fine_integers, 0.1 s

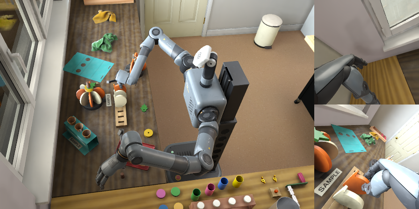R 518 -315 145, -1 1 -100, -2 -100 -1, 4, tips 16 36 123, 24 56 125, 6 56 124, -14 42 57. L 603 452 426, 0 0 -100, -91 -42 0, 96, tips 17 13 122, 29 -106 123, 6 -107 125, -18 -107 121. Base. Camera 519 968 1541, -12 -61 -78, -99 16 3
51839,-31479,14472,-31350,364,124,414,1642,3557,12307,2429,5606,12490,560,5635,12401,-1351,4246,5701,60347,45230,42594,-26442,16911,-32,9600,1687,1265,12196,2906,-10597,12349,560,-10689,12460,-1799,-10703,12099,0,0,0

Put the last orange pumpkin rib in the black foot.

51729,-31764,16958,-31331,-1277,132,0,2179,7028,10542,2229,3506,11490,560,4066,11520,-1328,4170,5748,60283,45162,42584,-26437,16907,-49,9600,1683,1261,12196,2906,-10596,12350,560,-10687,12460,-1799,-10704,12098,0,0,-3
